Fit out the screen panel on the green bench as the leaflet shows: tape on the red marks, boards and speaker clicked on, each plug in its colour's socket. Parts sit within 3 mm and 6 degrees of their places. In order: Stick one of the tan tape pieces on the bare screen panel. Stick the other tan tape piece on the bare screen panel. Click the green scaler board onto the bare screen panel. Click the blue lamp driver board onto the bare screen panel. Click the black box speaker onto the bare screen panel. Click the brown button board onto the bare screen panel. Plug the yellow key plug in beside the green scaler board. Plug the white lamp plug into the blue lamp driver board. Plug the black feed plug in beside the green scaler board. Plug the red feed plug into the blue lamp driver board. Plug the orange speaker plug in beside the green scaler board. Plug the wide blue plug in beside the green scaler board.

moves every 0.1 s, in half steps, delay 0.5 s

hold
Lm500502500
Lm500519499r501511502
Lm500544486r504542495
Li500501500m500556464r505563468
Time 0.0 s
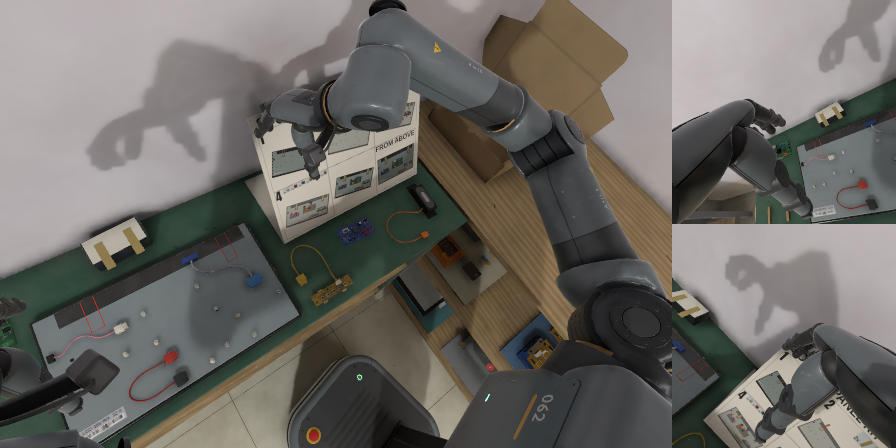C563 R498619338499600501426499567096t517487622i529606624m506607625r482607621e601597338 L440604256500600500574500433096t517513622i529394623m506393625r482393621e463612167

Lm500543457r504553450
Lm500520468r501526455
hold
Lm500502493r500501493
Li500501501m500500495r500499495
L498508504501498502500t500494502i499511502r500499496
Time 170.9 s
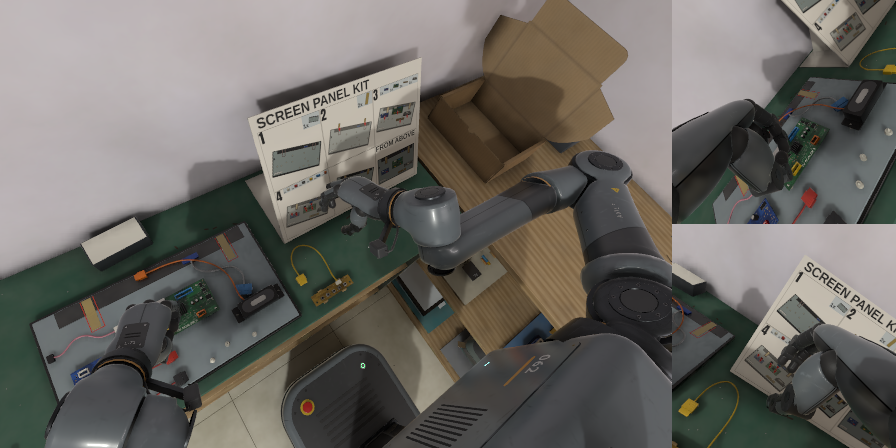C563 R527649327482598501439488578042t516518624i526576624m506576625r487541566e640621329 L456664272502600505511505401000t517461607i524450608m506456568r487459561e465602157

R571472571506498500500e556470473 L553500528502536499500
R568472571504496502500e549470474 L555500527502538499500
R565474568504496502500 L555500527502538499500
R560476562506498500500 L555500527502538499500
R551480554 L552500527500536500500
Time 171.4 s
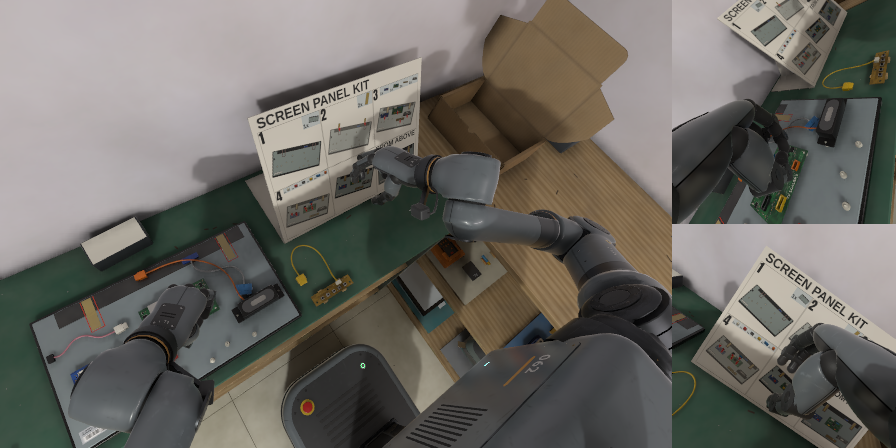C563 R544643345481598504437484576042t516518624i526576624m506576625r487541566e653636313 L469664279504600505481506402000t517461607i524450608m506456568r487459561e458600166

R538484541503498500500 L544500523499528498500
R525490526 L530500517500520497500
R513496512 L515500508502512499500
R505496503 L507498502
hold
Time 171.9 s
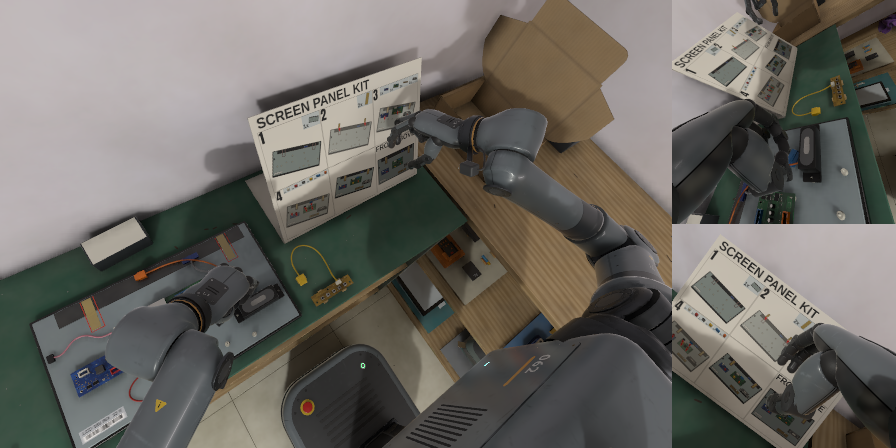C563 R561636363480598508435481574042t516518624i526576624m506576625r487541566e663630307 L483664287506600504448506415000t517461607i524450608m506456568r487459561e454613179

L500500500
hold
hold
hold
R499500498
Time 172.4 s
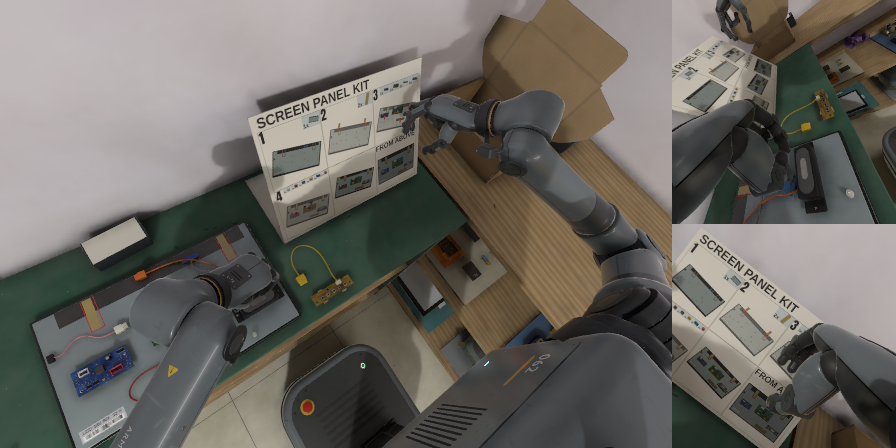C563 R566634369479597508435480573042t516518624i526576624m506576625r487541566e664630306 L489664290507600503437507423000t517461607i524450608m506456568r487459561e453617184

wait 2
L499514498
L497528497
L497538497
L496542495
L496536495
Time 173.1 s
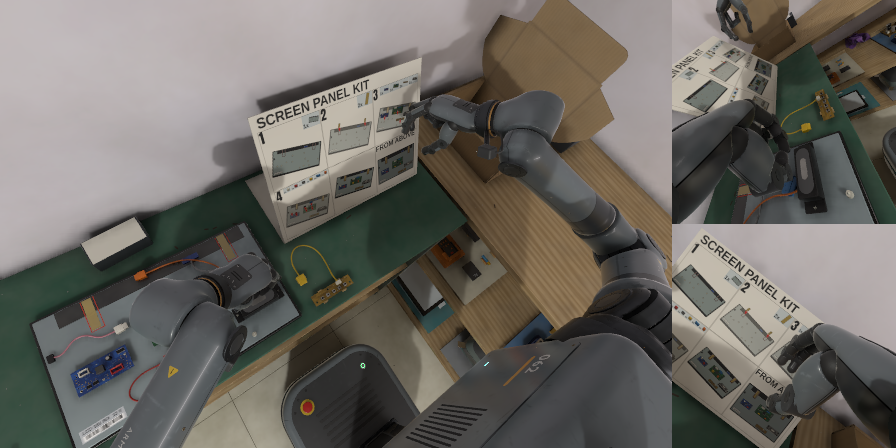C563 R566634368480598509435480573042t516518624i526576624m506576625r487541566e664630306 L489664290507600503437507423000t517461607i524450608m506456568r487459561e453617183

L499524498
R500500500 L500512500
L500504500498500501500
hold
hold
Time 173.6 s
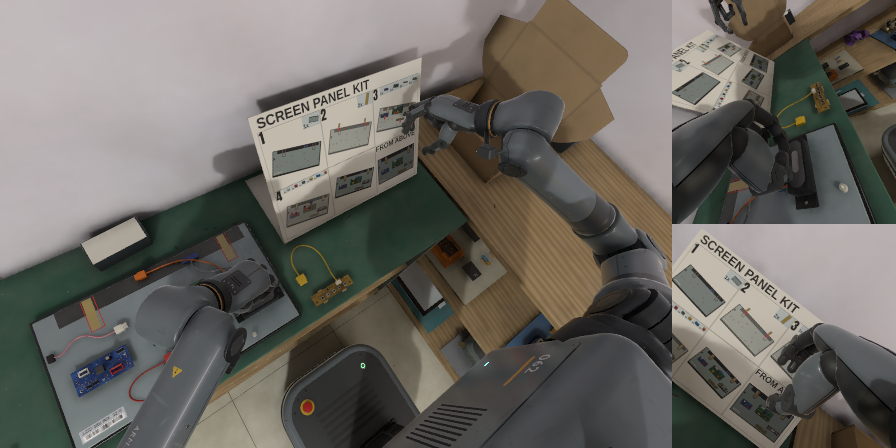C563 R566634368480598509435480573042t516518624i526576624m506576625r487541566e664630306 L488673289507600503437507423000t517461607i524450608m506456568r487459561e455620183

hold
hold
hold
hold
hold
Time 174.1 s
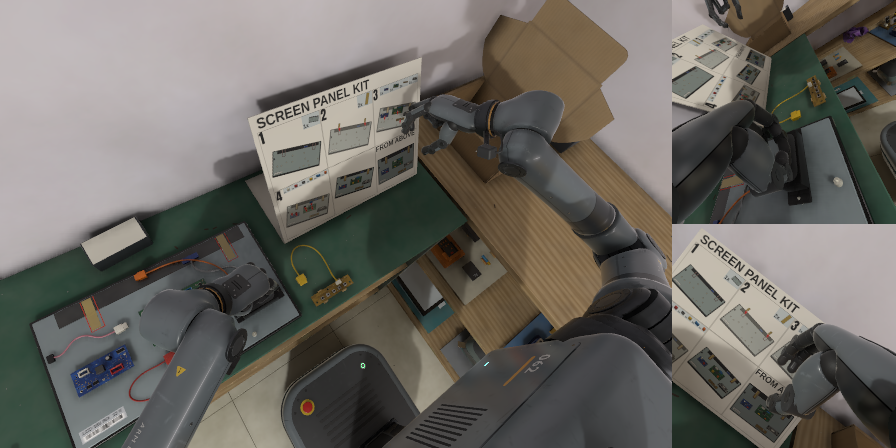C563 R566634368480598509435480573042t516518624i526576624m506576625r487541566e664630306 L488675289507600502437506423000t517461607i524450608m506456568r487459561e455621183

L498500501
L498502501
L500506500
L502506499
L502506499
L500504500
L500504500
L500506500
L500506500
L500508500t501498499i500503499r500500501
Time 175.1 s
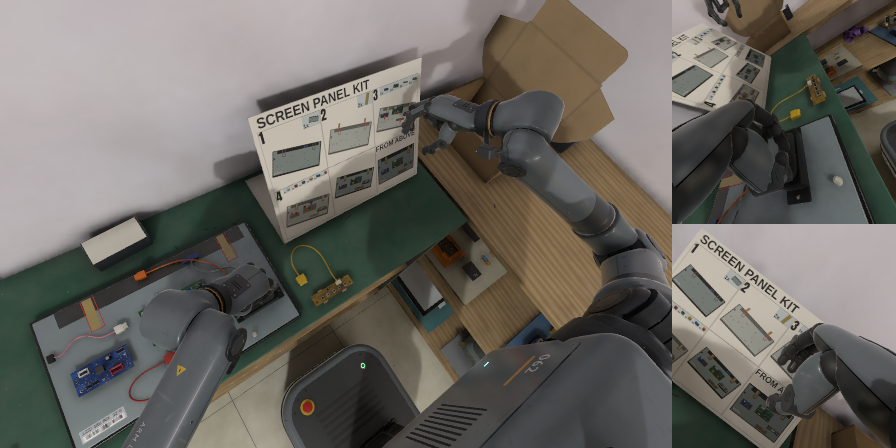C563 R566634368480598508435480573042t516518624i526576624m506576625r487541566e664630306 L488676289507600502437506423000t517461607i524450608m506456568r487459561e455622183

L500510500t501496499i500504498m500500499r500500499
L500512500m500500497r500499498
L500514500i500505498
L500516500m500500497r500499497
R500502503 L501518502499500498500m500499498
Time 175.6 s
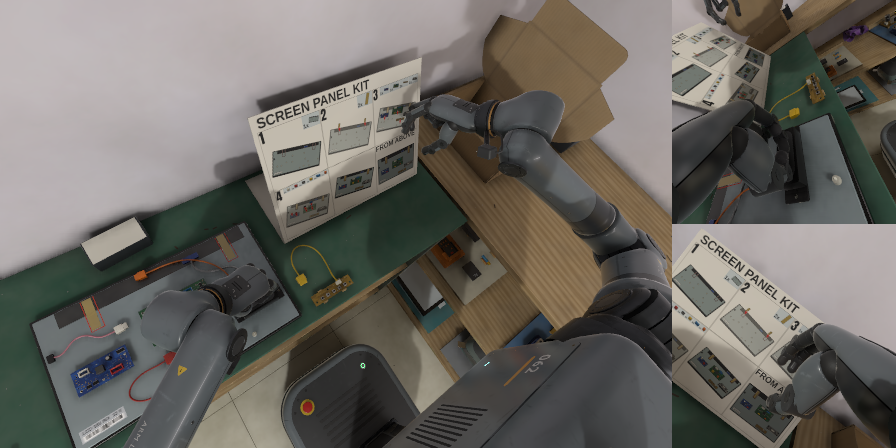C563 R566634368480598509435480573042t516518624i526576624m506576625r487541566e664630306 L488677289507600502437506423000t517460606i524449608m506456568r487459561e455622183

L500520500m500499498
L500522500
L500524500
L499526498
L500526500
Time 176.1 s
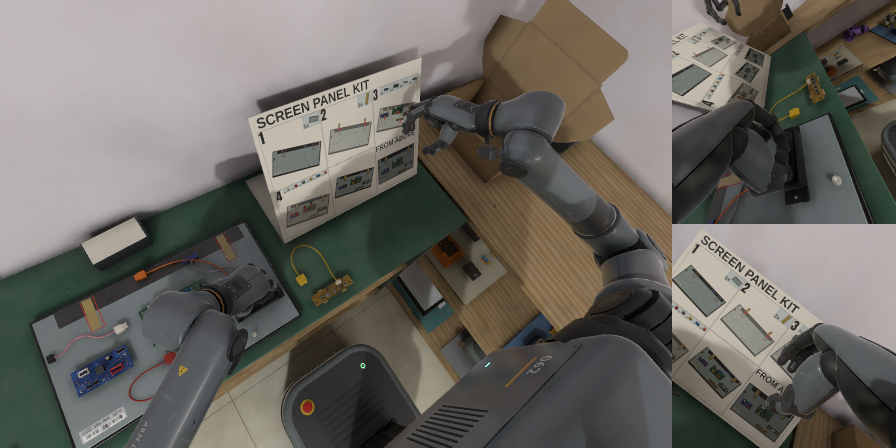C563 R566634368479597509435480573042t516518624i526576624m506576625r487541566e664630306 L488677289507600503437507423000t517460605i524451608m506456565r487458557e455623183

L500530500
L500532500
L497502503500500500500
L498502501499500498500
Lr500499499
hold
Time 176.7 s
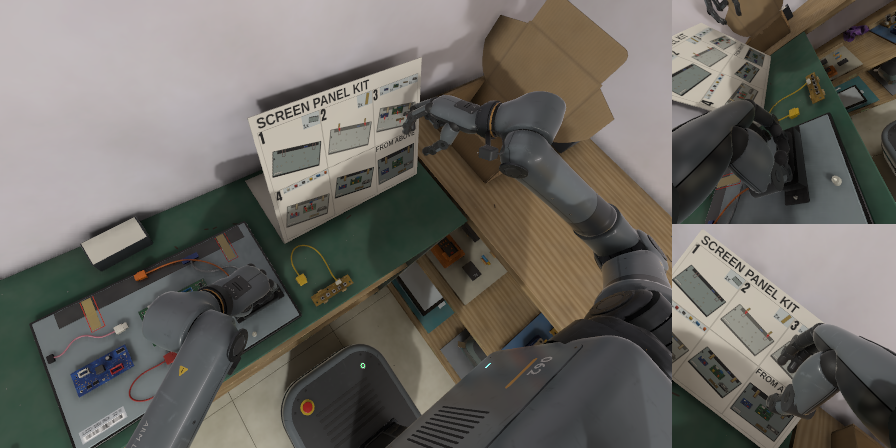C563 R566634368479597509435480573042t516518624i526576624m506576625r487541566e664630306 L488678289507600503437507423000t517461605i524451607m506455564r486458557e455623184

hold
R498502501
L500504497
L502496496
L502484496
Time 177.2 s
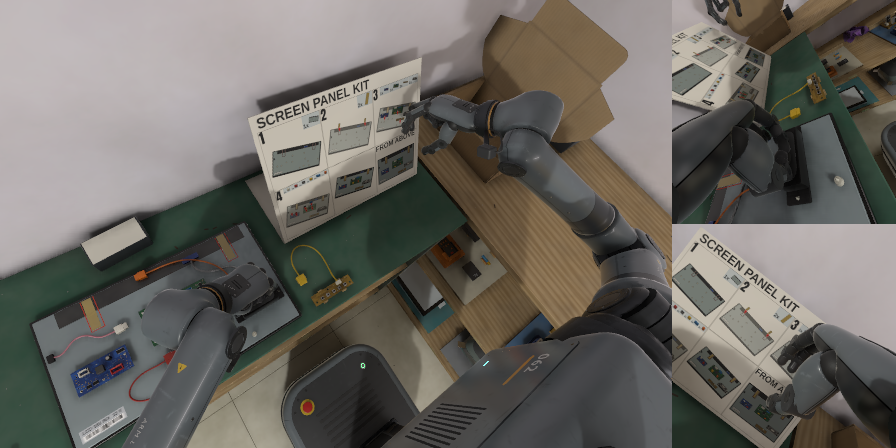C563 R566635369480598509435480573042t516518624i526576624m506576625r487541566e664630306 L488677290507600503437507423000t517460606i524451608m506455564r486457557e455623184

L499468498
L500458500
L500452500
R502500499 L501448502
L500464500
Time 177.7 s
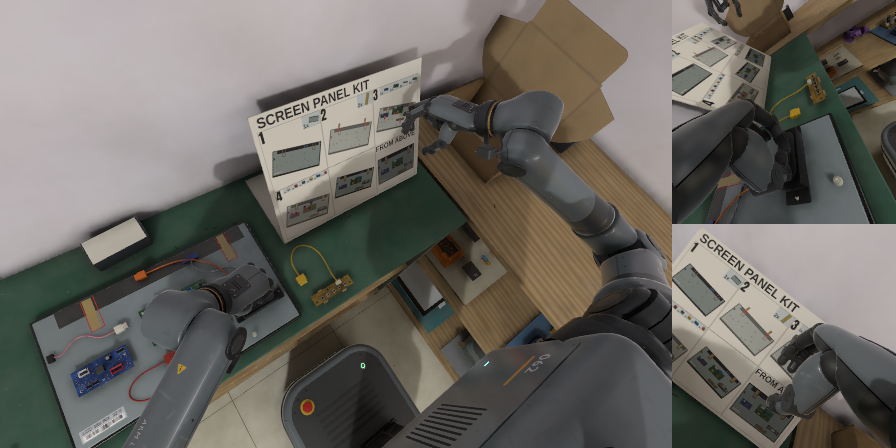C563 R566635369480598508435480573042t516518624i526576624m506576625r487541566e664630306 L488677289508600502437507423000t517460606i524450609m506455564r486457556e455622183

L500486500
Lt501499500i500502499r500501501
Li500501499m500501502r500501502
Lm500501503r500501503
Lt501499500m500501504r500501503
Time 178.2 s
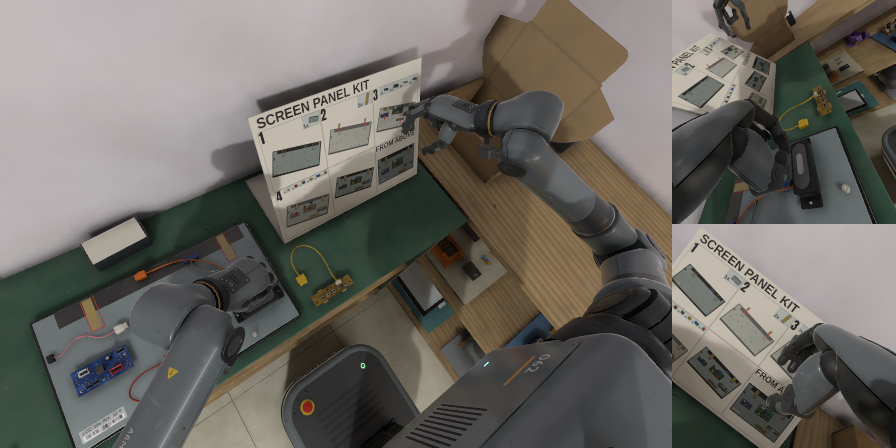C563 R566635368479598509435480573042t516518624i526576624m506576625r487541566e664630306 L488665289507600503437507423000t517460606i524450609m506455564r486457556e453616183

Lm500500503r500501503
L499502498
Li500501499m500500501
Lt500499499
hold
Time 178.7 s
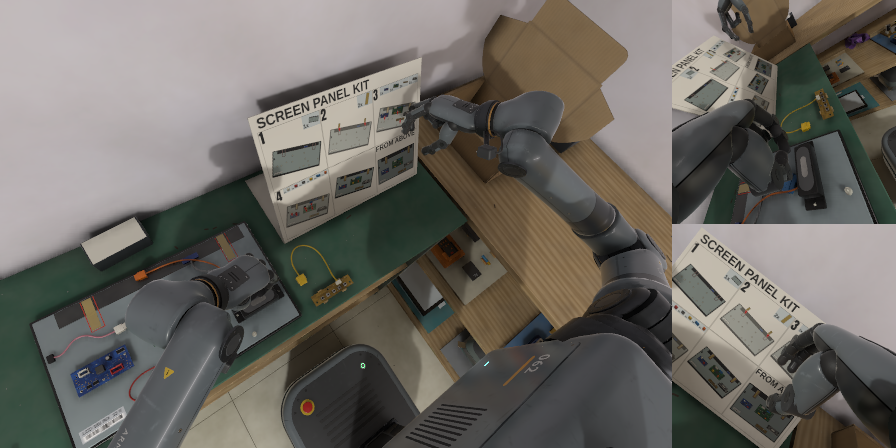C563 R566635368480598508435480573042t516518624i526576624m506576625r487541566e664630306 L488664289508600503437507423000t517460607i524450609m506456566r487458558e453616183

hold
L508502501498510501500t501500500i500500499m500500501
L518504503500520500500t501506501i501493501m500500503r500501502
L525504508500528500500t500514502i501484501m500500505r500501505
L528506508501532502500t500517501i502481500m500500506r500501505
L532506507501534502500t500513501m500500504r500500504
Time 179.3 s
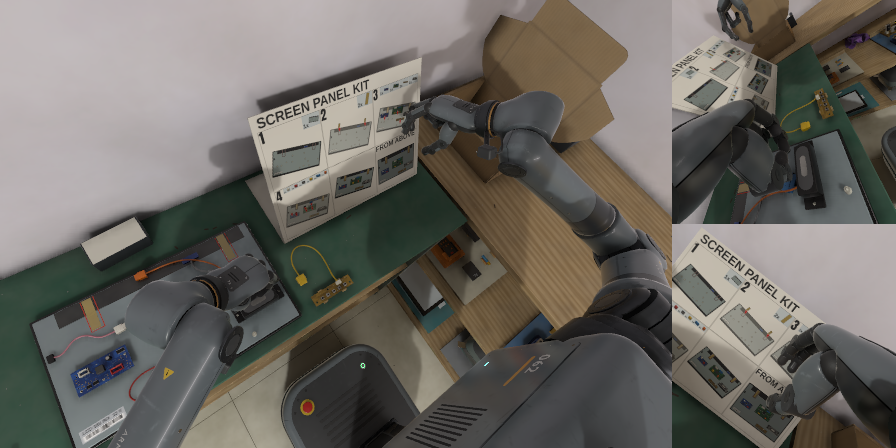C563 R566635368480598508435480573042t516518624i526576624m506576625r487541566e664630306 L488664289508600503437507423000t516460607i524449609m506456568r487459561e453616183

L534506506500536500500t500507500
L532506507500536500500t500502499i500498500
L532506507501536502500
L532506507501536502500
L532506507500534500500
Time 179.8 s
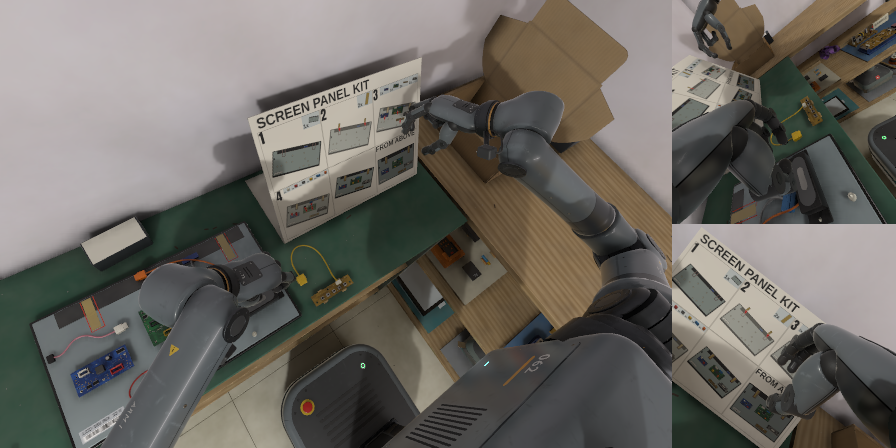C563 R566635368480598509435480573042t516518624i526576624m506576625r487541566e664630306 L495666291507600501419506442016t517476608i526431609m506456575r487460566e453621191

L529506507500534500500
L531506505501536502500
L532506507501536502500
L532506507500534500500
L532506507500534500500
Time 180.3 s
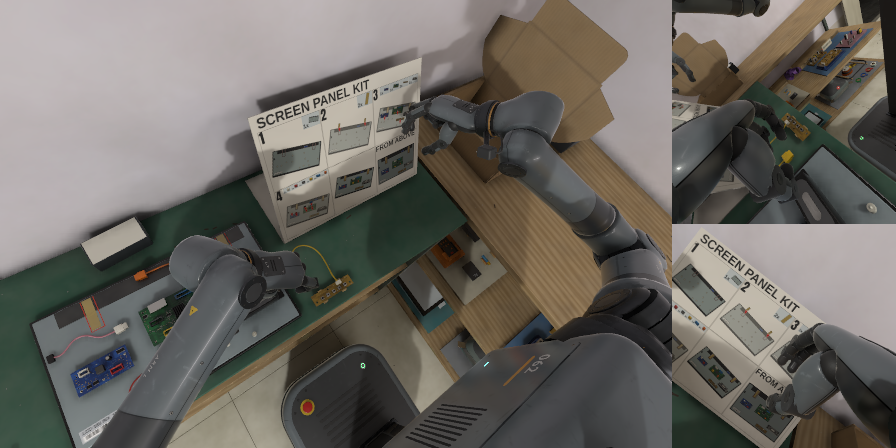C563 R566635368480598509435480573042t516518624i526576624m506576625r487541566e664630306 L503667293506600499404506472019t517478607i526429609m506456575r487460567e453626204

L532506507501536502500
L532506507501536502500
L532506507501534502500
L532506507501534502500
L531506505500536500500
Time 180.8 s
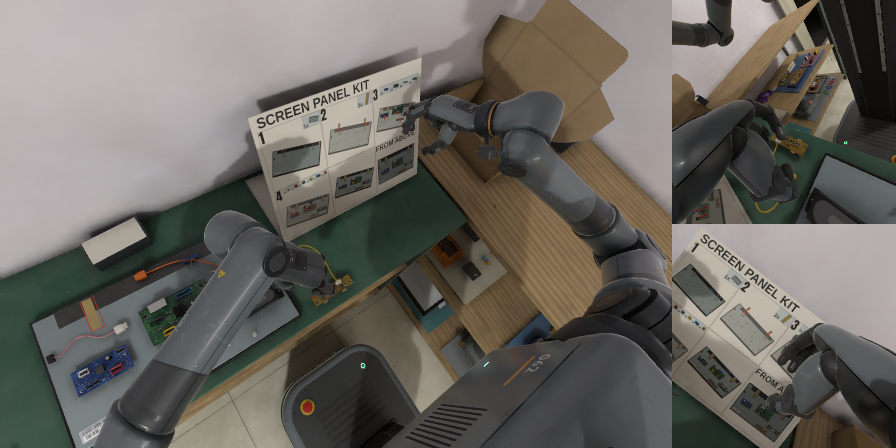C563 R566635368480598509435480573042t516518624i526576624m506576625r487541566e664630306 L512669294505600497400506506019t517478607i526429609m506456575r487460567e456630218

L531506505500536500500
L532506507501534502500
L532506507501534502500
L528506505501532502500
L522504505500526500500
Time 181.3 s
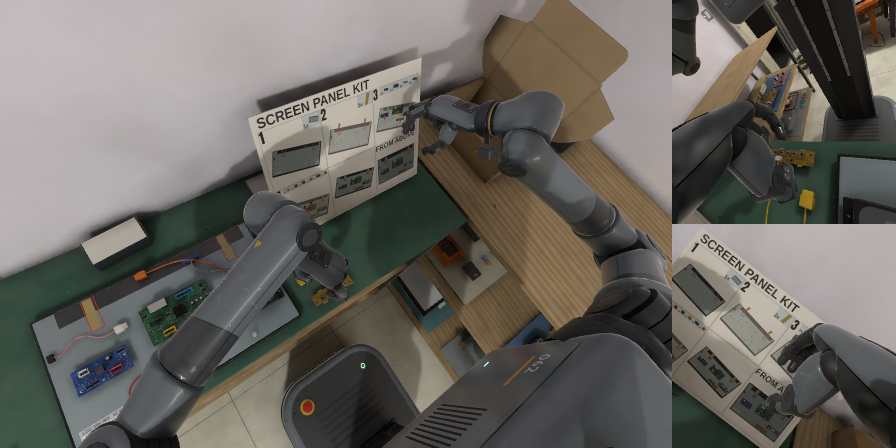C563 R566635368480598509435480573042t516518624i526576624m506576625r487541566e664630306 L521671296503600497408505539019t517478607i526429609m506456575r487460567e461631232

L515502503500518500500
L508502501
hold
hold
L498516501
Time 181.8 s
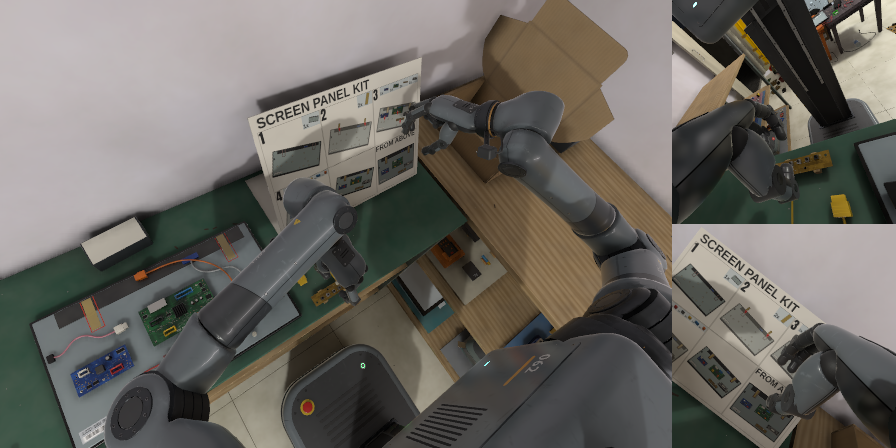C563 R566635368480598509435480573042t516518624i526576624m506576625r487541566e664630306 L528673298502600496424504565019t517478607i526429609m506456575r487460567e467631243

L498534504502500499500
L500544506502502499500
L498546504
L498538501500500500500
L500528500
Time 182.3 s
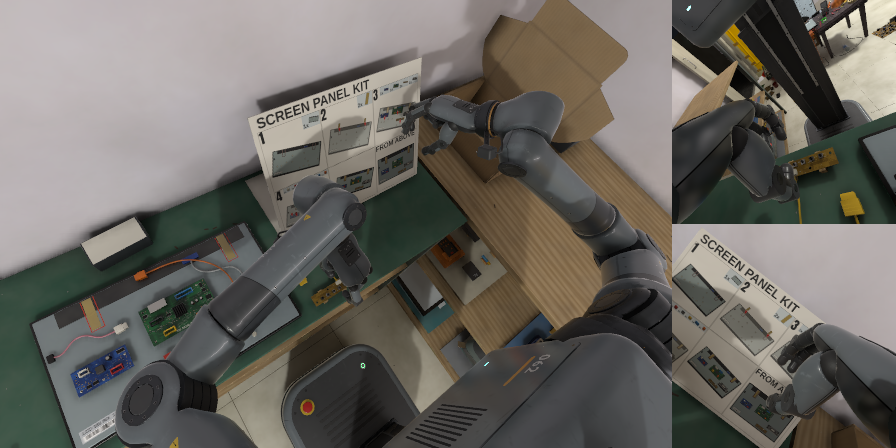C563 R566635368480598509435480573042t516518624i526576624m506576625r487541566e664630306 L529674298501600496426504567019t517478607i526429609m506456575r487460567e468631245

L500514500
L500504500
hold
hold
Lt500498500i500503500
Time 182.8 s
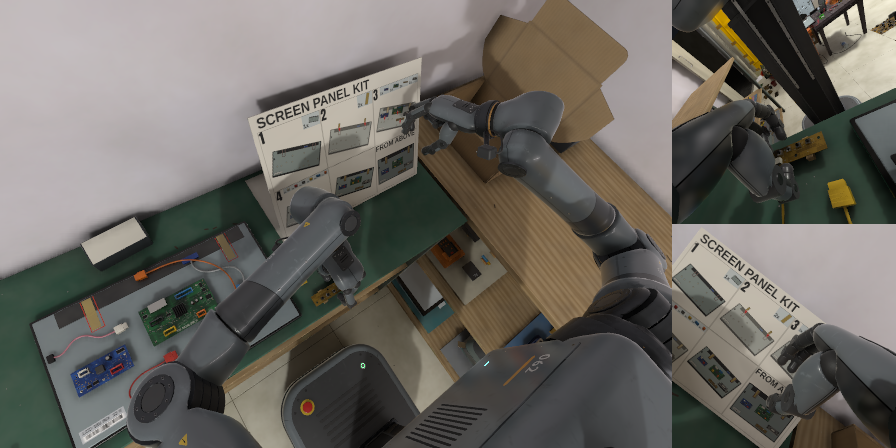C563 R566635368480598508435480573042t516518624i526576624m506576625r487541566e664630306 L529685299502600496426504568019t517478607i526429609m506456575r487460567e471635244

Lt500495500i499505500
hold
Li499505500
Li499505500
Lt500499500i499505500
Lt500498500i499505500
Lt500497500i499505500
